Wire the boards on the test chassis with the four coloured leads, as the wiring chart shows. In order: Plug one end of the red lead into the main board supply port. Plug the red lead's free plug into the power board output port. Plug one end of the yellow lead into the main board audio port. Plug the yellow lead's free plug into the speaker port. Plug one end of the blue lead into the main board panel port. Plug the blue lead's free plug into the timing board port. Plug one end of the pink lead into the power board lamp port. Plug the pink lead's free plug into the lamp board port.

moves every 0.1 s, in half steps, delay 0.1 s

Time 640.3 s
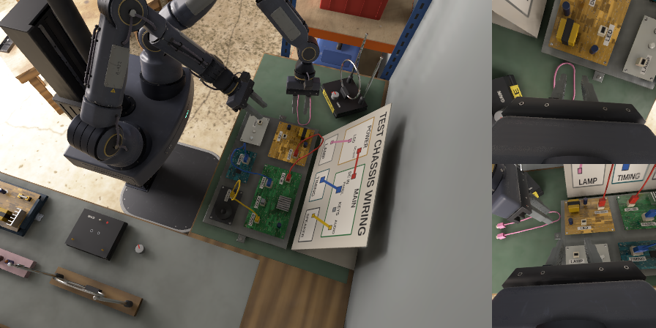C564 R505736413570567476468500405040e420632415 L538750422497592461400500509029e489642470

hold
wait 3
R496498497 L498496498
hold
hold
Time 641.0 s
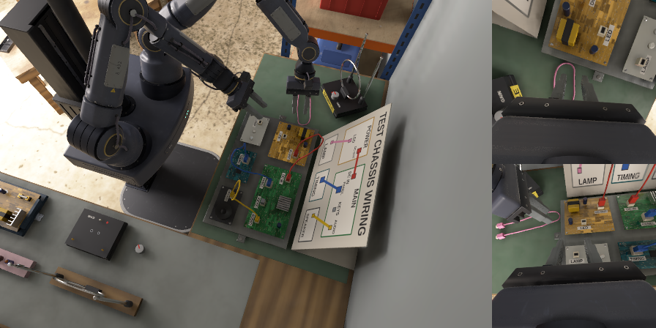C564 R505736413570567477468500405040e421632415 L538750422497592461400500509029e489642470

hold
L496500497
L496506497500498500500
L497508495500496500500
L498508498500494500500
L498508498
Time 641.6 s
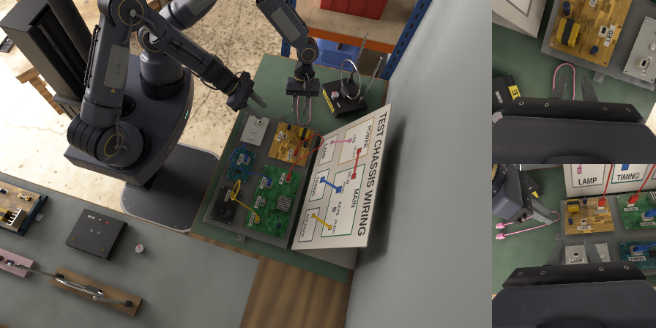C564 R505736413570567477468500405040e420632415 L538751422497592461400500507029e489643470

L496508497500496500500
L497508495500496500500
L497508495500496500500
L498510498500496500500
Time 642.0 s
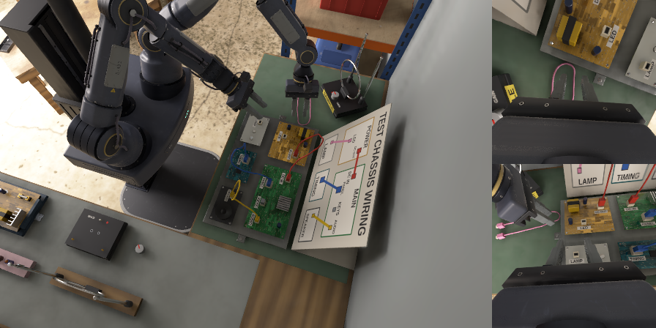C564 R505736413570567477468500405040e420632415 L538753421498592461400500504029e490643469

L498510498500494500500
L498508498
L498508498
L498508498
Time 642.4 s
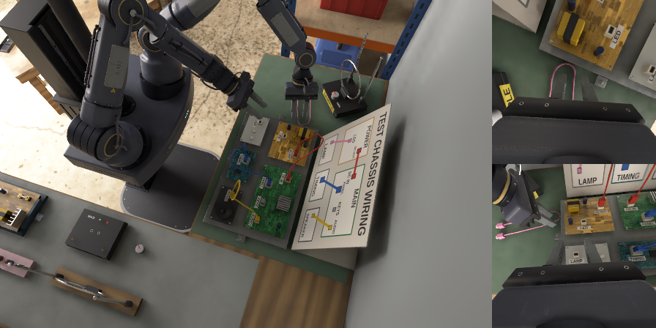C564 R505736413570567477468500405040e420632415 L538755421499592460400499501029e490644469

L498508498
L498508500
L498498500
hold
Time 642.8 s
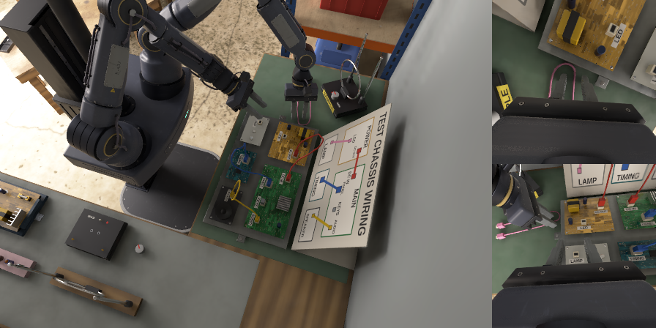C564 R505736413570567477468500405040e420632416 L538757421500592460400500501028e491645469

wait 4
L496498497500500500471
hold
hold
L498498500
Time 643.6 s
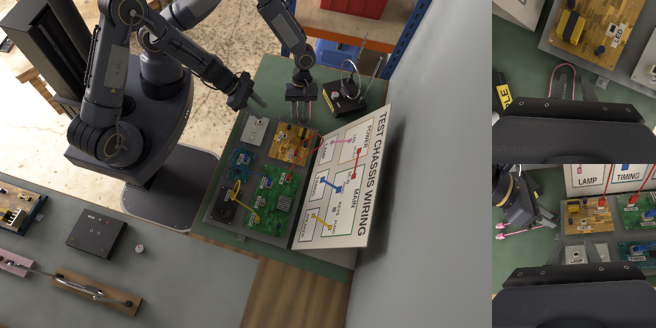C564 R505736413570567477468500405040e420632415 L538757421499592460400500501029e491645469

hold
hold
hold
hold
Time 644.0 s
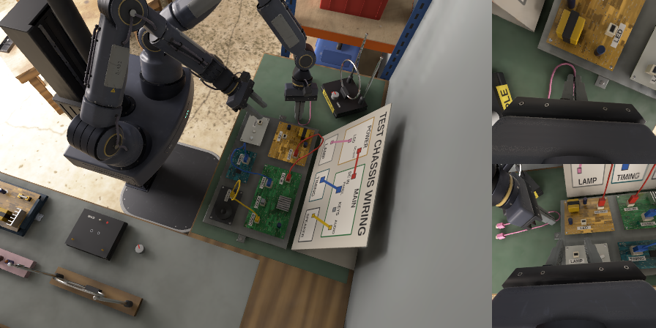C564 R505736413570567477468500405040e420632415 L538757421499592460400500501002e491645469

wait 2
L498478502
L499454506
L499426508
L498406512
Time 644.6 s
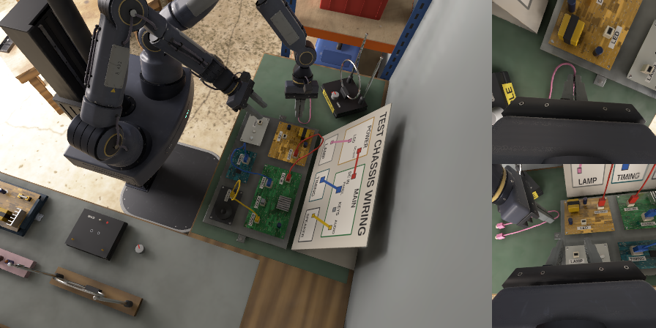C564 R505736413570567477468500405040e420632415 L538752421500592460400500501002e489642469

L498388514504504499500
L500380516506510499500
L500376516508512499500
L500376514508512499500
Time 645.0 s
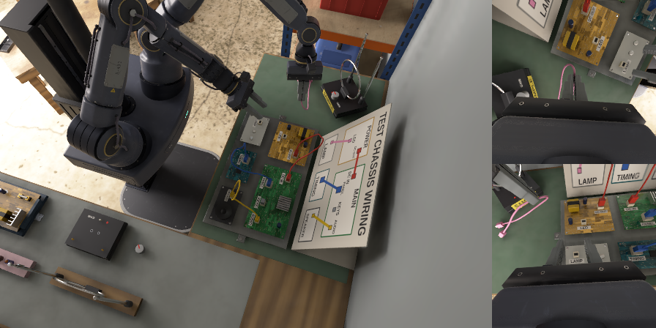C564 R505736413570567477468500405040e420632416 L538730425499593462400501504002e479631470

L498374514508514499500
L498376516508514499500
L496376516508512499500
L494376513509512497500
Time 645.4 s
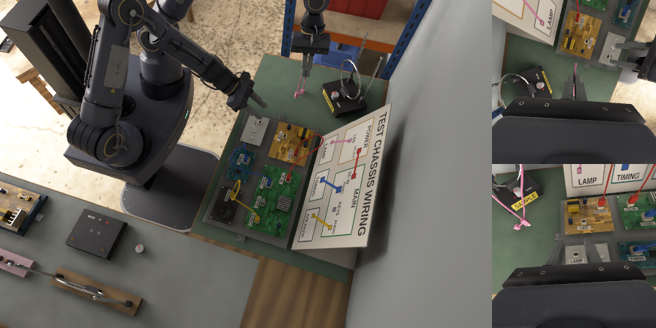C564 R505736413570567477468500405040e421632416 L538703428497595468401501513002e470623471

L489374508509514497500
L479380505508514499500
L455400489508514499500
L433428472508512499500
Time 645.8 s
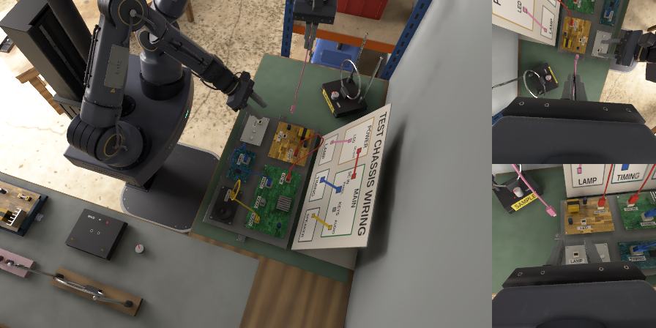C564 R505736413570567477468500405040e421632416 L536677431495597474403501523002e464619470

L426468451508510499500
L432502437506508501500
L445524433504506501500
L458532439e496498497
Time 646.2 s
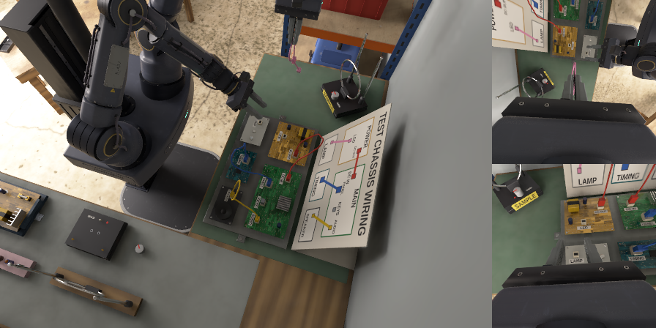C564 R505736413570567477468500405040e421632415 L523669422494598480405500530002e457615469

L467530449
L473524462
L478518468498500500500
L485512478
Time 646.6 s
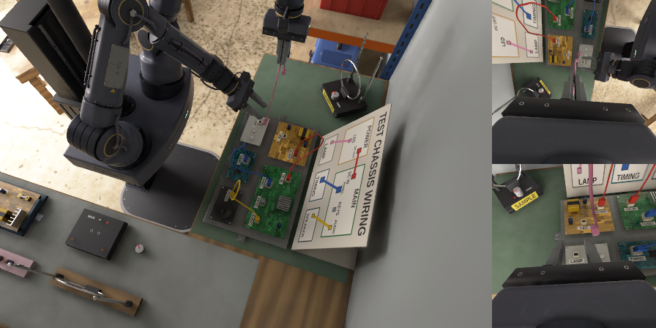C564 R505736413570567477468500405040e421632416 L516675411494598481405500531002e456615468

L490506486
hold
hold
hold
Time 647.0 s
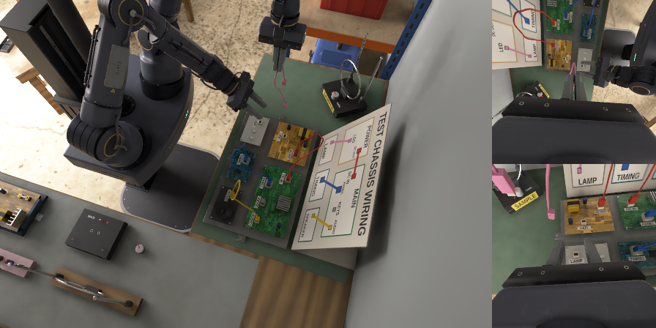C564 R505736413570567477468500405040e421632416 L514677408494598480405500531002e456614467

hold
hold
hold
hold
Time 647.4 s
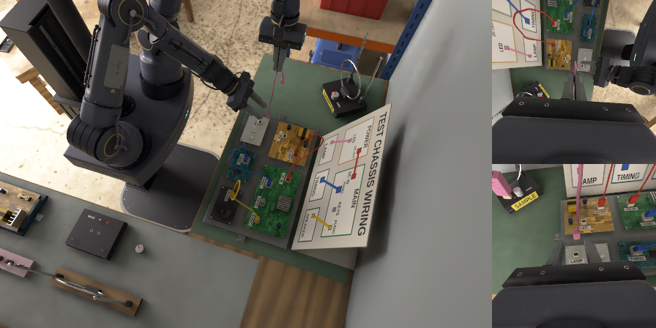C564 R505736413570567477468500405040e421632416 L514677408494598480405500531002e456614467

hold
hold
hold
hold
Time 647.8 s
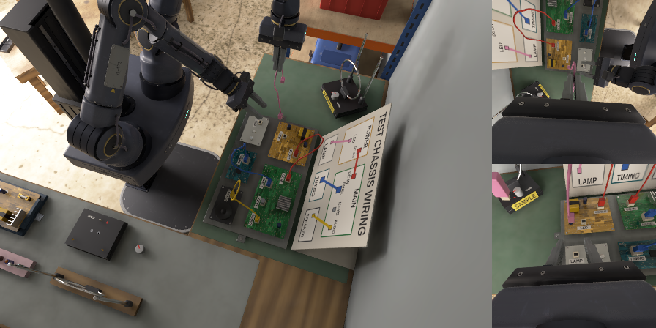C564 R505736413570567477468500405040e421632416 L514677408494598480405500531002e456614467

hold
hold
hold
hold
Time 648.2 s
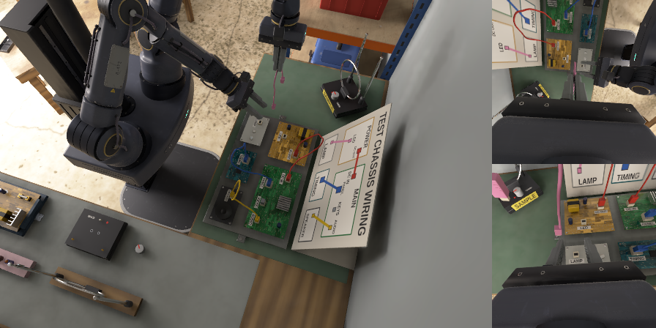C564 R505736413570567477468500405040e421632416 L514677408494598480405500531002e456614467

hold
hold
hold
hold
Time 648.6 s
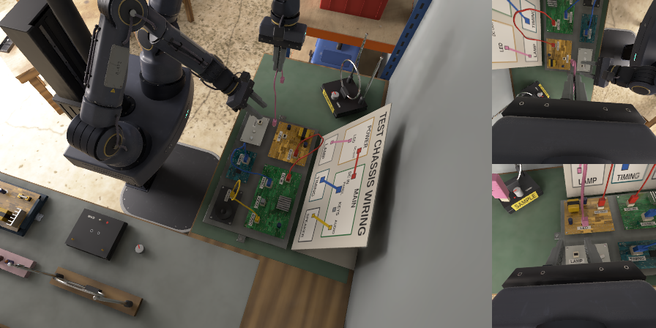C564 R505736413570567477468500405040e421632416 L514677408494598480405500531002e456614467

hold
hold
hold
hold
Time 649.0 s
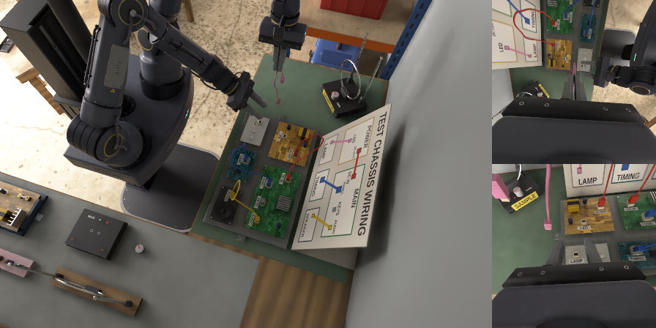C564 R505736413570567477468500405040e421632416 L514677408494598480405500531002e456614467

hold
hold
hold
hold
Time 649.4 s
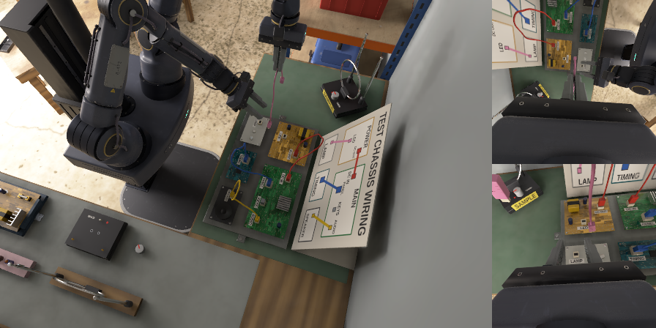C564 R505736413570567477468500405040e421632416 L514677408494598480405500531002e456614467

hold
hold
hold
hold
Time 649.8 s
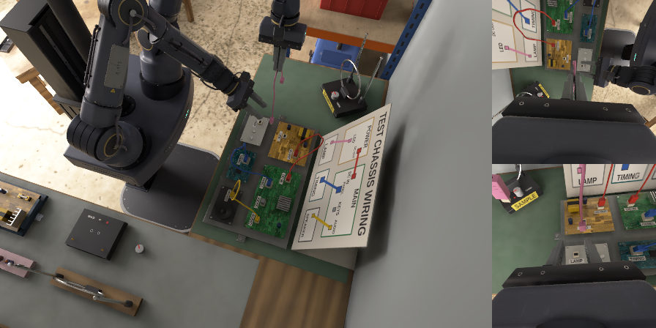C564 R505736413570567477468500405040e421632416 L514677408494598480405500531002e456614467

hold
hold
hold
hold
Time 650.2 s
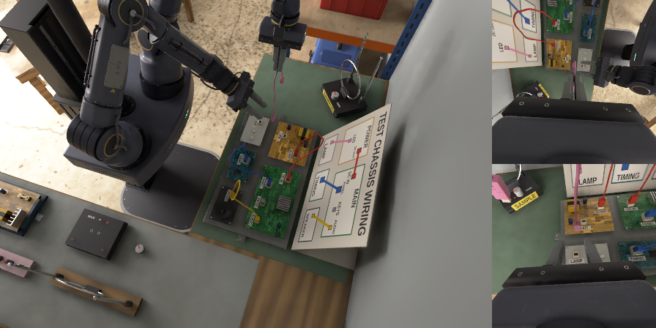C564 R505736413570567477468500405040e421632416 L514677408494598480405500531002e456614467

hold
hold
hold
hold
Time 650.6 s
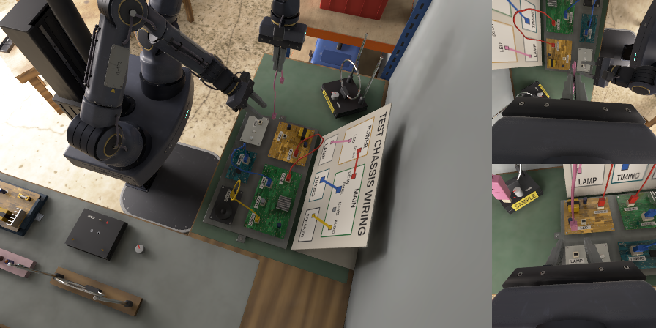C564 R505736413570567477468500405040e421632416 L514677408494598480405500531002e456614467

hold
hold
hold
hold
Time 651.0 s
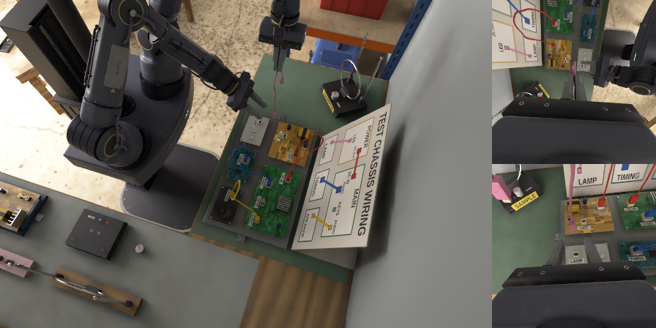C564 R505736413570567477468500405040e421632416 L514677408494598480405500531002e456614467

hold
hold
hold
R526496492508498503500
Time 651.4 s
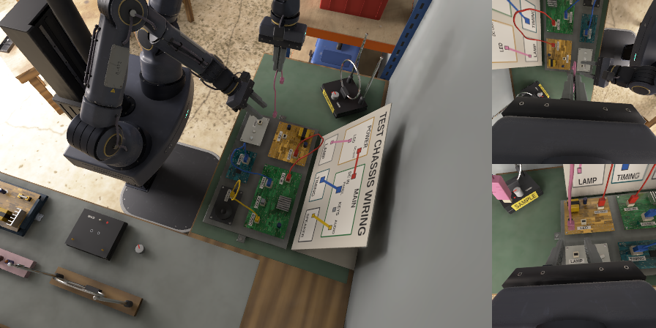C564 R505736413570567477468500405040e421632416 L514677408494598480405500531002e456614467

R553494486513496506500
R553496484511496506500
R534498489
R515498494
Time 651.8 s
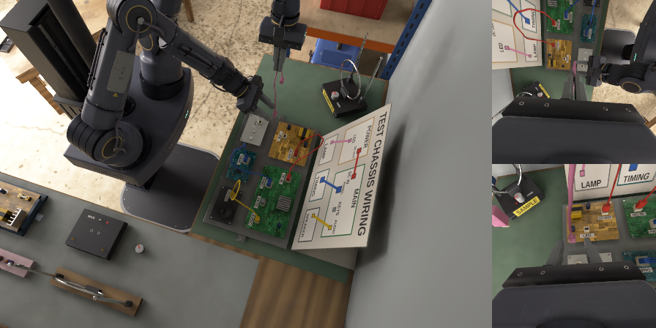C564 R514735411568571482470505405040e428631409 L514677408494598480405500531002e456615467

R504498499
hold
hold
hold
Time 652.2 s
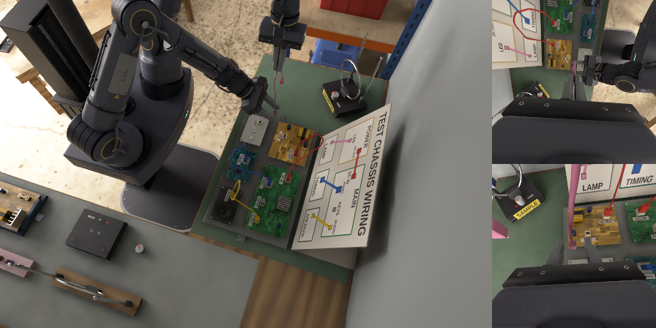C564 R516735410568571483470505405040e430631408 L514677408494598480405500531002e456614467

R502500502500500498460
R503502505
R502502502500500500500
hold
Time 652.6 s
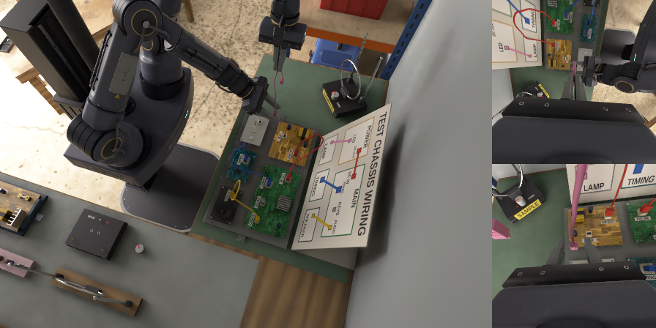C564 R517736411568571483470505405034e430632409 L514677408494598480405500531002e456614467

hold
R498498500
hold
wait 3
R507502483498500498500 L506508487
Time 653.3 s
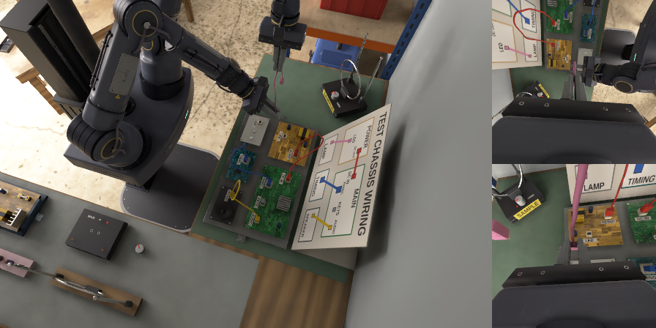C564 R517736411568571483470505405013e430632408 L514677408494598480405500531002e456614467

R515508466494502497500 L516520472
R526520449492504497500 L527532457
R531526442490504497500 L530536450
R525528455e515544535 L525530455
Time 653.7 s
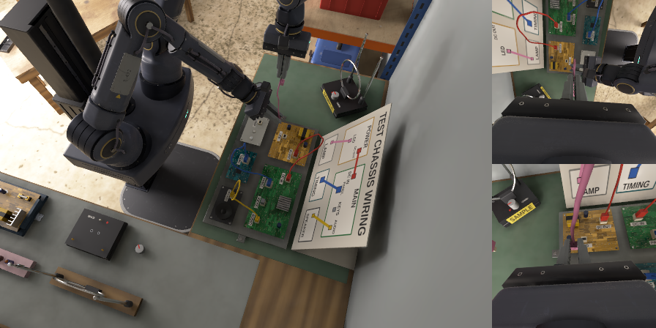C564 R520738405569569479469502405013e433635410 L517681403494598480405500532002e460616463

R516528472496502497500e511542534 L519522466
R508522489e509532524 L511514479
R505516497e508520511 L506508487
R500508498e505510505 L501504492
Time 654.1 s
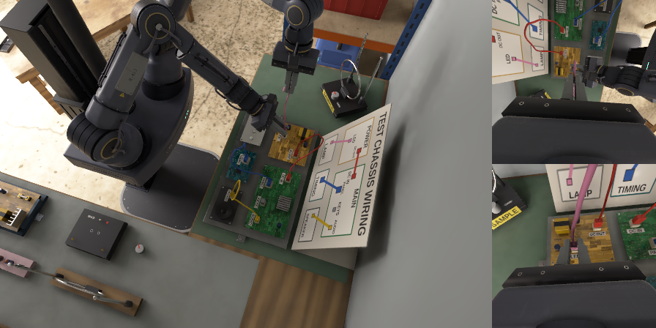C564 R525744398570568476468500405013e435643416 L522687396494598480405500531002e466620457

Re502504500
L496498497
hold
hold
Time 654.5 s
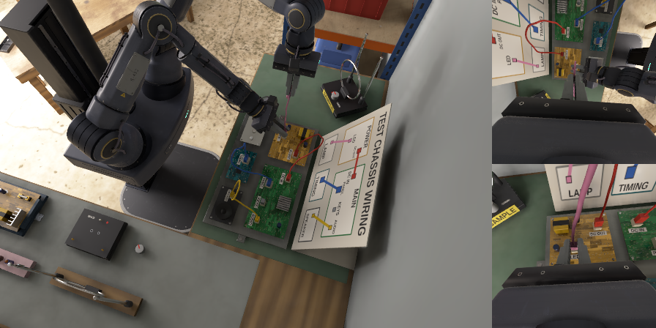C564 R525746398570568476468500405013e436644417 L523687395494598480405500531002e467620456

hold
hold
hold
R498500500
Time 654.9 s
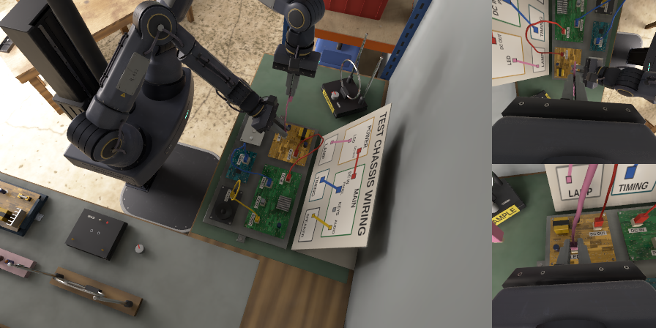C564 R525745398570568476468500405013e436644417 L523687395494598480405500531002e467620456

R500504500500498500500
R500506498
R500506498
R500508498
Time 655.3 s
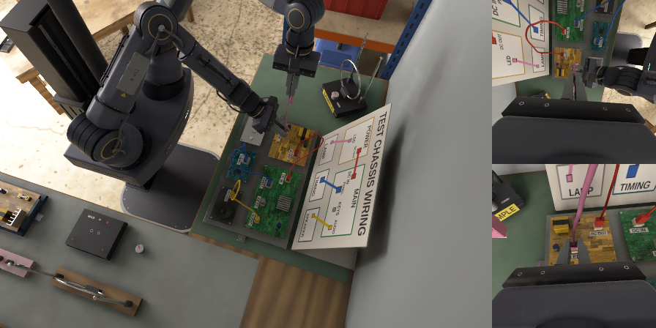C564 R526746398570568477469500405013e436645417 L523687395494598480405500531002e467620456

R498510500
R498512498
R500514498
R500516498
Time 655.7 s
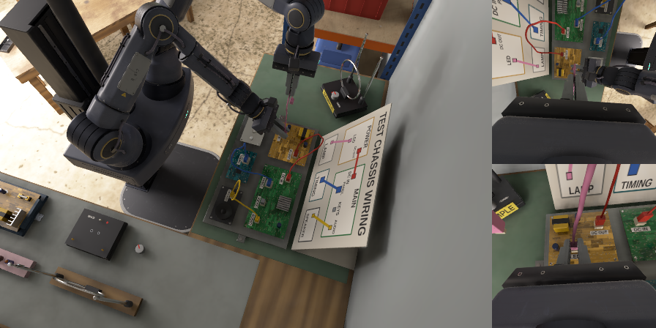C564 R526748398570567477469500405013e436647418 L523687395494598480405500531002e467620456

R500520498e518508490
R500522498e523506483
R498522498e523504483
R498528498e522510487
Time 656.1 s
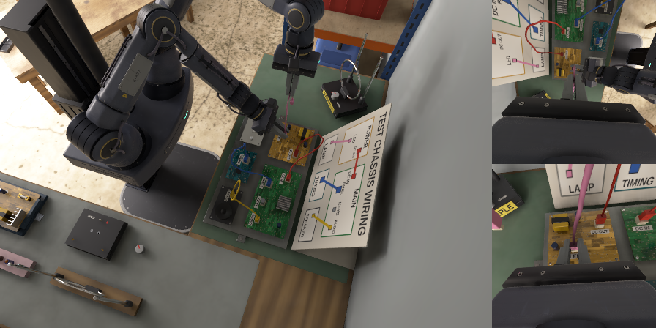C564 R526749398571567476469500405013e438647417 L523687395494598480405500531002e467620456

R498532498e519516495
R498538498
R500500500500500500500
R498500498501500504500
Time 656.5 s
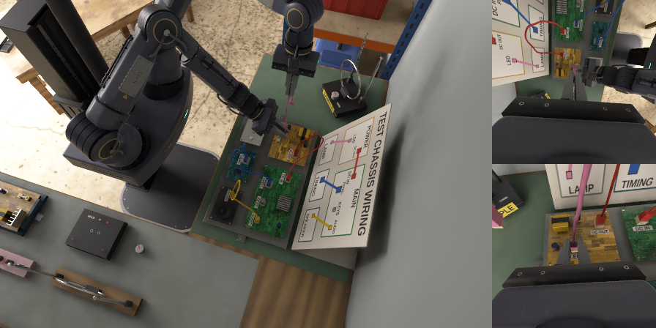C564 R526749398572565476468500405013e439647416 L522687395494598480405500531002e467620456

L498498500
hold
hold
hold
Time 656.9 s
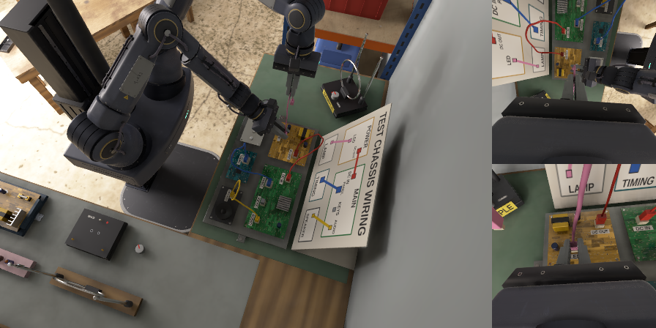C564 R526749398571567476468500405013e439646415 L523688395494598480405500531002e467620456

R498498498502500502500
R498496498
hold
hold
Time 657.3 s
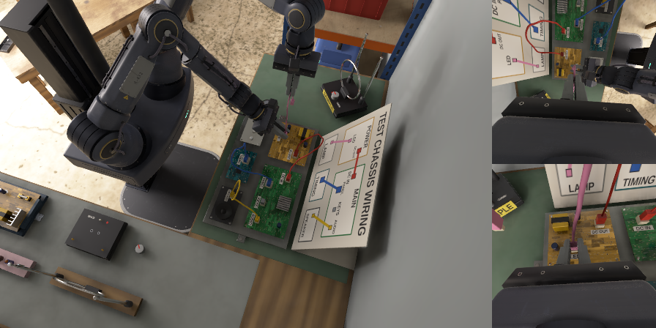C564 R526749398570568477469500405013e439645415 L523688395494598480405500531002e467620456

hold
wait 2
R498496498500500500510
R498496498500500500507
hold
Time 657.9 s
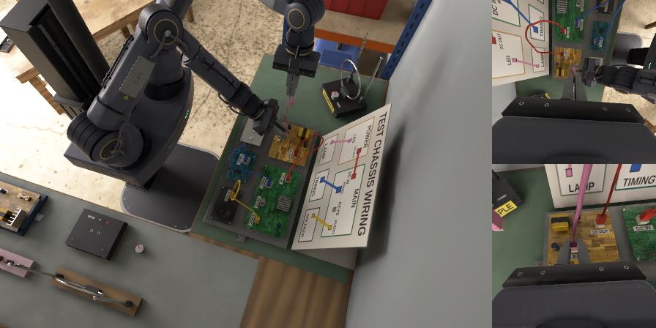C564 R526749398570568477469500405013e439645414 L523687395494598480405500531002e467620456

hold
hold
hold
hold
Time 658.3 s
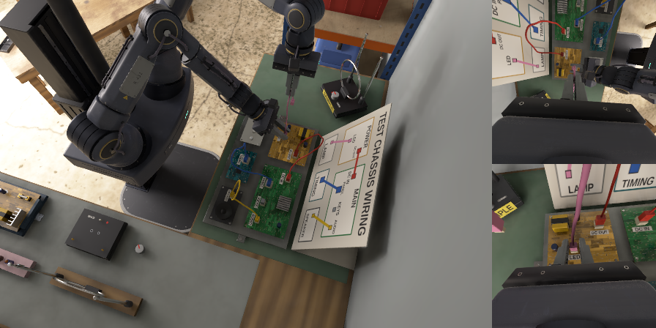C564 R526749398570568477469500405020e439645414 L523688395494598480405500531002e467620456

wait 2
R481482507500500500520
R465464515
R459440532511500496500
R463426547521500493500e443442488
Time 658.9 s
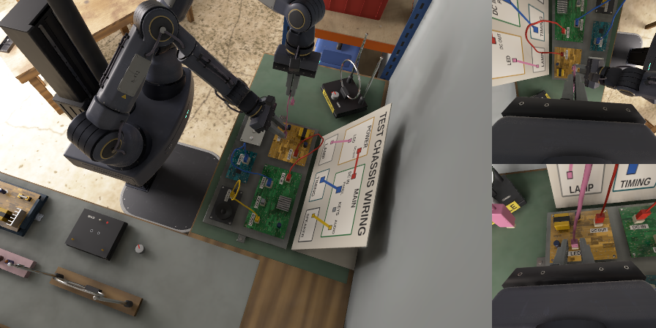C564 R523745400570568477469500405029e436641414 L523688395494598480405500531002e467620456

R477418561527500492500
R495424564527500492500
R506438557519500493500
R506458541511500496500
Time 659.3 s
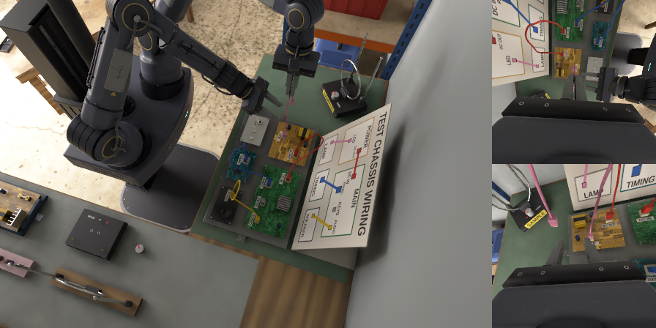C564 R518729412574567489469519407040e425630410 L523687395494598480405500531002e467620456

R504474525
R502486512502500498500
hold
hold
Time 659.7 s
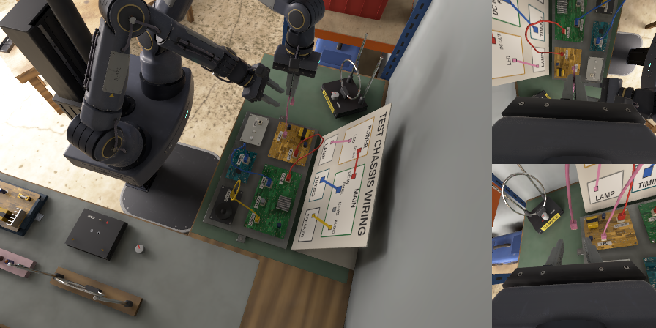C564 R519723418575566492469524408040e425627406 L523688395494598480405500531002e467620456

hold
R526498488497496506500
R554498478495492509500
R556498474
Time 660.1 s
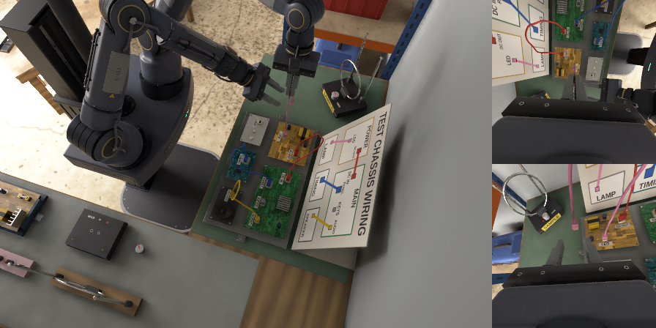C564 R520723418575566493470524408040e427627404 L523688395494598480405500531002e467620456

R535498485500498502500
R515498496
R506498499500500500500
hold
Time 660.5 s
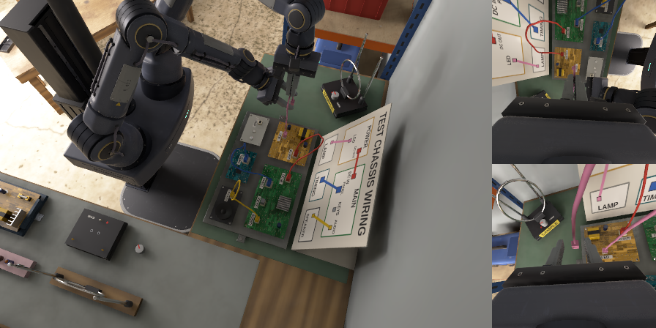C564 R530723414572569493472521406040e436628396 L523688395494598480405500531002e467620456

hold
hold
R496498497500500500460
hold
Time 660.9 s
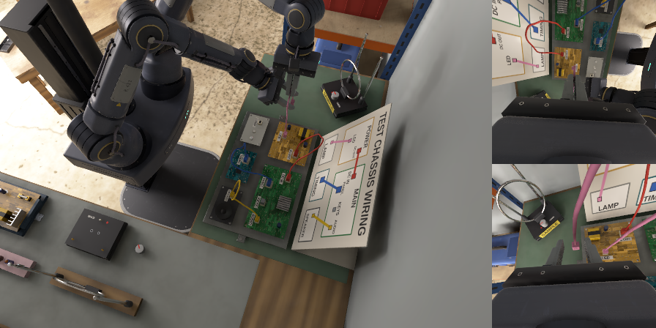C564 R531723414572569493472521406040e436628396 L523688395494598480405500531002e467620456

hold
hold
R498498500
hold
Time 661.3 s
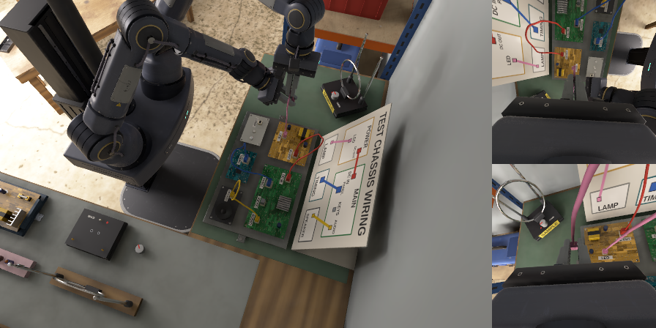C564 R531723414572569493472520406013e436628396 L523688395494598480405500531002e467620456

hold
hold
R472506498494500499500 L495518503
R444516498490500501500 L496542512
R417526500484502502500 L495568519
